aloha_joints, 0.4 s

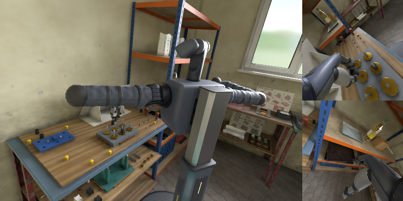R joints 101 107 -93 129 -101 63 -158, 391 -430 229, 0 0 -100, 100 5 0, 96, tips 15 -12 123, 21 106 124, 4 106 125, -13 107 122, -28 104 102. L joints 52 95 -67 123 111 -47 -46, 372 325 134, -1 0 -100, -47 88 0, 13, tips 15 -33 124, 24 -61 125, 6 -61 125, -10 -43 56, -22 -42 51. Torso joints 715. Base. Camera -585 569 632, 84 -44 -33, -42 -90 12
[0.903, 1.660, -1.170, 2.151, 1.937, -0.812, -0.799, 0.14, 0.015, -0.033, 0.124, 0.024, -0.061, 0.125, 0.006, -0.061, 0.125, -0.010, -0.043, 0.056, -0.022, -0.042, 0.051, 1.764, 1.867, -1.618, 2.246, -1.754, 1.101, -2.766, 1.00, 0.015, -0.012, 0.123, 0.021, 0.106, 0.124, 0.004, 0.106, 0.125, -0.013, 0.107, 0.122, -0.028, 0.104, 0.102, 0.715, 0.000, 0.000, 0.000]

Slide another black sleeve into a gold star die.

[0.895, 1.641, -1.178, 2.142, 1.922, -0.794, -0.801, 0.00, 0.016, -0.048, 0.120, 0.022, -0.053, 0.123, 0.006, -0.053, 0.122, -0.011, -0.043, 0.055, -0.021, -0.041, 0.052, 1.764, 1.868, -1.618, 2.246, -1.754, 1.101, -2.766, 1.00, 0.015, -0.012, 0.123, 0.021, 0.106, 0.124, 0.004, 0.106, 0.125, -0.013, 0.107, 0.122, -0.028, 0.104, 0.102, 0.715, 0.000, 0.000, 0.000]
